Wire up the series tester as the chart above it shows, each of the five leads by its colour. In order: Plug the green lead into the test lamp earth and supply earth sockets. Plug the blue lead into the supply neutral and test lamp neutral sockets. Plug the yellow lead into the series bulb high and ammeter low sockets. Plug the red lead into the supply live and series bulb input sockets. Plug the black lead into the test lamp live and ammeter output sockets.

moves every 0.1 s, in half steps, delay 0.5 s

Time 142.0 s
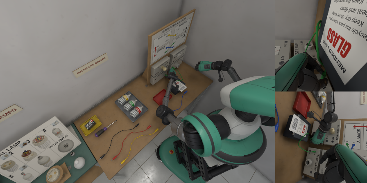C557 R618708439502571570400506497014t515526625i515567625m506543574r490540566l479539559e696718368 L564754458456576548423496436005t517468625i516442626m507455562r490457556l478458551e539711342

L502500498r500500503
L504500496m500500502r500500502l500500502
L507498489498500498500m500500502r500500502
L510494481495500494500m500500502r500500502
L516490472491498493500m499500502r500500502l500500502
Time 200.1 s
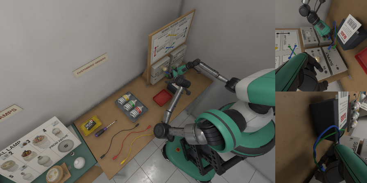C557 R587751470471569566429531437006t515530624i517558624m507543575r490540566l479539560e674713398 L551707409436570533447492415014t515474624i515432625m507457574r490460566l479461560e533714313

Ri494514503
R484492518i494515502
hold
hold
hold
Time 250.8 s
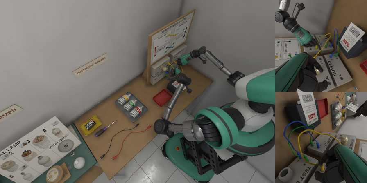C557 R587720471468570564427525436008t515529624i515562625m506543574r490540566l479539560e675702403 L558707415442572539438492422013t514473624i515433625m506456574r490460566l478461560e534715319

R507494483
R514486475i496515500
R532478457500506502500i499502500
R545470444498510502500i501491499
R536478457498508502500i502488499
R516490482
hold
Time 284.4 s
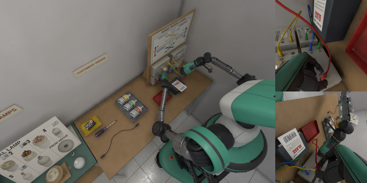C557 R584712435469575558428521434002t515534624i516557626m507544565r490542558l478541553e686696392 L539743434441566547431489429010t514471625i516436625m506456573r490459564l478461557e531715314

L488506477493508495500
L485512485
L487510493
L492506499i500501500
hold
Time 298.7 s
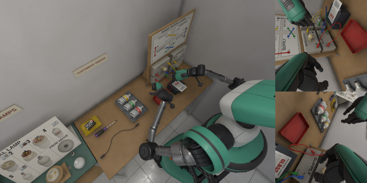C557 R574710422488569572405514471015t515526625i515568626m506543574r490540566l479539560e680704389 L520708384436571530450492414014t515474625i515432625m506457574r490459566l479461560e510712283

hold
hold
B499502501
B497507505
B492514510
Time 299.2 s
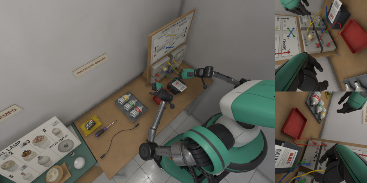C557 R582708422496570571402510485015t515526625i515568626m506543574r490540566l479539560e684703388 L520708384436571530450492414014t515474625i515432625m506457574r490459566l479461559e510712283

B488522516
B483529521
B480536526
B477540529
B476544532
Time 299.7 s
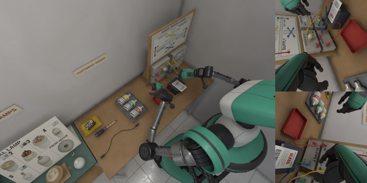C557 R581708421496570571402510484015t515526625i515568626m506543574r490540566l479539560e681703386 L519708382436571529451492413014t515474625i515432625m506457574r490459566l479461559e509712280

B474546533
B473547534
B473546534
B475544533
B477541530
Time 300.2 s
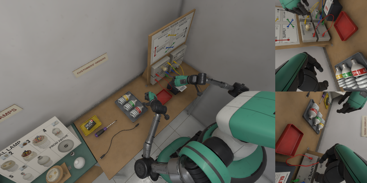C557 R561708400490570571404510476015t515526625i515568626m506543574r490540566l479539560e663703374 L503708357434571524458492409014t515474625i515432625m506457574r490459566l479461560e501712252

B480537527
B483531523
B486525518
B490517512
B495509506
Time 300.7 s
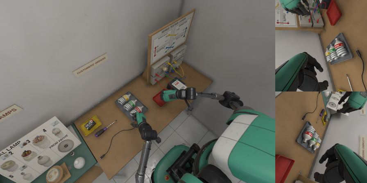C557 R537708370482570569407511465015t515526625i515568626m506543574r490540566l479539560e642703356 L484708320432571517469492405014t515474625i515432625m506457574r490459566l479461559e495712216

hold
hold
hold
hold
hold
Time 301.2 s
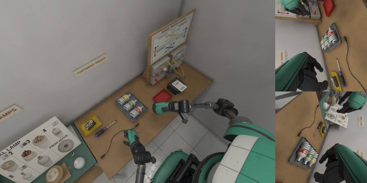C557 R525708351477570568409511459015t515526625i515568626m506543574r490540566l479539560e632703346 L475708298431571512475493403014t515474625i515432625m506457574r490459566l479461559e493712198

L485512493502492500500t500499500i500501500
L467530491504480502500i500502500
L436556484506462503500
L414574478509450505500
L399586473511442505500
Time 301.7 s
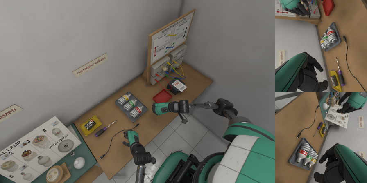C557 R525708352477570568409510459015t515526625i515568626m506543574r490540566l479539560e632703346 L476708299431571512475492403014t515474625i515432625m506457574r490459566l479461560e493712199

L395588471511440505500
L395590471511438507500
L395590471511438507500
L403594473511438507500
L411592476511442507500
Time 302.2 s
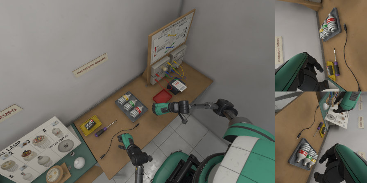C557 R525708352477570568409510459015t515526625i515568626m506543574r490540566l479539560e632703346 L462720294428569496503496400013t515473625i515434626m506457574r490459566l479461559e498716195

L434576484509454505500
L457552490506468503500
L480524496
L494508499500494502500
hold
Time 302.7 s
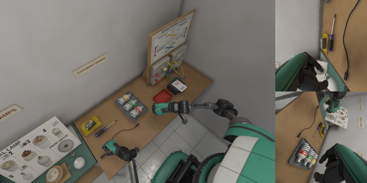C557 R525708352477570568409510459015t515526625i515568626m506543574r490540566l479539560e632703346 L437743286436568465553506415013t515473625i515434626m506457574r490459566l479461560e505723203

hold
hold
hold
L500510500
L502522500
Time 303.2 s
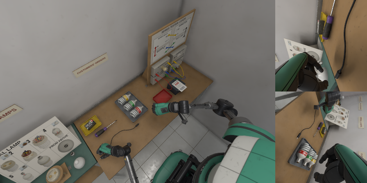C557 R525708352477570568409510459015t515526625i515568626m506543574r490540566l479539560e632703346 L430752283442568455568509427013t515473625i515434626m506457574r490459566l479461560e506723209

L502540502
L502548502
L502546500
L500536500
L500524500
L500514500
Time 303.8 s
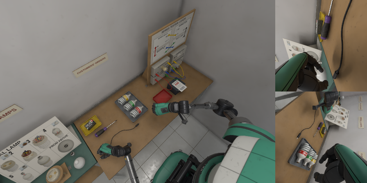C557 R525708352477570568409510459015t515526625i515568626m506543574r490540566l479539560e632703346 L430756283442568455568509427013t515473625i515434626m506457574r490459566l479461560e507724209

hold
hold
L498506498t504501500
Lt505501500
Lt506501500
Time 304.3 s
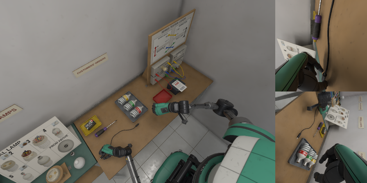C557 R526708352477570568409510459015t515526625i515568626m506543574r490540566l479539560e632703346 L430764284442568455568509427012t512472624i515434626m506457574r490459566l479461560e508725210

Rt500496500i500503500 L498506498t504496501i500505500
L498508498502500500500
Lt503495501i500506500
L496508498t504493500i500506500
Lt505492500i501506500
Lt505492500i501507500
Lt504497500
Lt504492497i501507497m500500499
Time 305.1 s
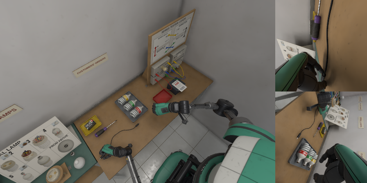C557 R526708352477570568409510459020t515523625i515571626m506544574r490540566l479539560e632703346 L431764284442568455568510427008t510470625i515439626m506456574r490459566l479461560e509725210

Lt505487496i502512495m500500497r500500497l500500497
Lt505483494i503516493
Lm500500497r500500497
Lm500500497r500500497l501500498
L500506496498498498500m500500497l501499498
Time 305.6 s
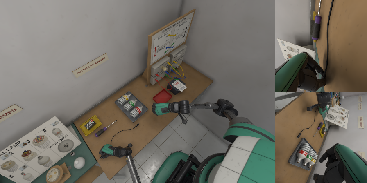C557 R526708352477570568409510459020t515522625i515571626m506544574r490540566l479539560e632703346 L430764284442568455568510427002t511466625i516443627m506456574r490459566l479461560e508725210

Lm500500497r500500497l501499498
R496502500496502500500 L500498496m500500497r500500497l500500498
R492504499490504501500 L500484496
R486508495480510502500 L506456501500504500500m500500497r500499497l500500498
R477512494468516505500 L517422512500510504500t503489497i502512496m500500497e486492483
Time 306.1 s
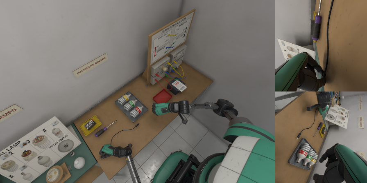C557 R526708352477570568409510459020t515522625i515571626m506544574r490540566l479539560e632703346 L430764284442568455568511427000t512464624i516442626m506456569r490459561l479460555e508725210

R473516492460520506500 L539402527499518510500t502493498i501508497r499499499l500499499e486492481
R469518493454522506500 L560394545497530516500t502492498i501509497m500499499r499499500
R469518495454524506500 L578396557496538518500t503490497i502511496
R469520495452524506500 L580396559494542519500t503488497i502512496m500499499r500499499l500499499
R469522493454522506500 L578396559496540518500t503487496i502513495r500499499
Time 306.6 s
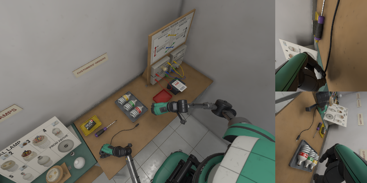C557 R523710351480578560407504464020t515522625i515571626m506544574r490540566l479539560e629705345 L431757285440567457566510426000t512465624i516443626m506456565r491459557l479460552e507724209

R469522493454522506500 L576394561496540520500t503485496i502515495
R469522495454524506500 L572394564496538518500t503484495i502516494
R471522495452524506500 L568394564495536516500
R471524495452524506500 L566392564497534516500e476476544
R471524495454524506500 L568392564497532516500e475472551
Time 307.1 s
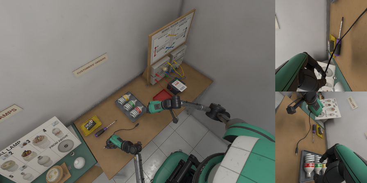C557 R515715348484595528402489484020t515522625i515571626m506544574r490540566l479539560e620711341 L448730299421556476538516409002t512465624i516443626m506455563r490458556l478458551e505723206

R469524495454524506500 L566392564497532516500
R471524493454522506500 L564394564497532514500t503486496i502514495
R471524493454522506500 L560390559497532514500t503485495i503515494
R471526493454524506500 L553388549497532514500t503484495i503516494
R471526493454524506500 L537386531497530514500
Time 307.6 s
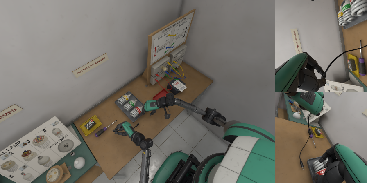C557 R508721345482598491402483510020t515522625i515571626m506544574r490540566l479539560e614716336 L464703316409542501507516402001t512465624i516443626m506455563r490457556l478458551e500718215

R473526492454524506500 L519388510499526512500
R473526492454524506500 L503390492499522510500
R473528490456524506500 L496396482499518508500
R477522492462520505500 L494410482499516506500
R483516493472514505500 L495432486500512504500t504486496i501513495
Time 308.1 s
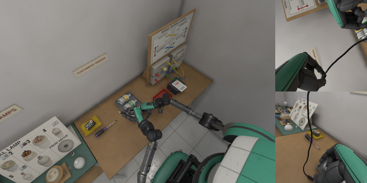C557 R500727342472586458407487536020t515522625i515571626m506544574r490540566l479539560e610721328 L478675330408531525478512403001t511465624i517444626m506455563r490457556l478458551e495708229

R492508499484508503500 L497460492t504488497i501512496
R498504498 L498482496500502502500t504492498i501507498
Lm500501501
Lr500500501l500501501
Lm500501502
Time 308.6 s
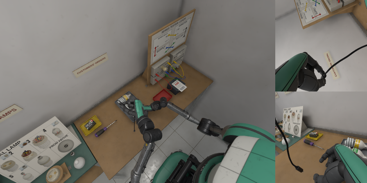C557 R493732340459566437416499553020t515522625i515571626m506544574r490540566l479539560e607725321 L478651328411525539463509408001t511465624i516444626m506455563r490457556l478458551e488696232

R500500500
hold
hold
hold
hold
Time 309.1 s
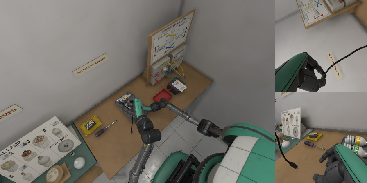C557 R493732339458564436416500555020t515522625i515571626m506544574r490540566l479539560e607726320 L478649328411524539462509408001t512466625i516443626m506456564r490457557l478459552e487695232

hold
hold
hold
hold
hold
